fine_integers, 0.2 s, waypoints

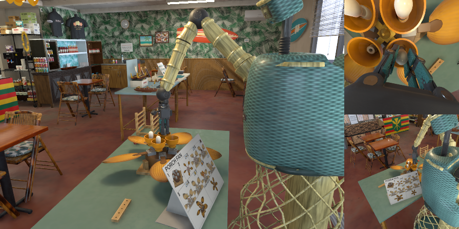R 610 -319 974, 0 0 -100, 34 -94 0, 24. Base. Camera 462 1130 1491, 6 -96 -27, -100 -6 -2
61013,-31854,97357,-30930,-5477,-51,2403,0,0,0

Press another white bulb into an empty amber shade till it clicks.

61021,-31887,96234,-30878,-5571,-52,6,-2,1,-9
